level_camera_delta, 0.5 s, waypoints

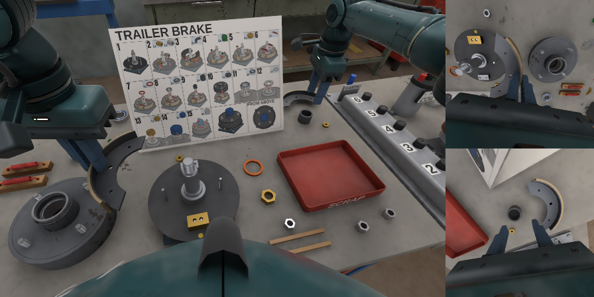R 266 362 532, 0 100 -1, -1 1 100, 50. L -196 260 203, 0 100 0, -100 0 0, 7. Base. Camera 452, 0 75 66, 100 0 0

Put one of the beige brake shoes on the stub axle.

R500500500500499500500 L501499500500500500493 B531431570
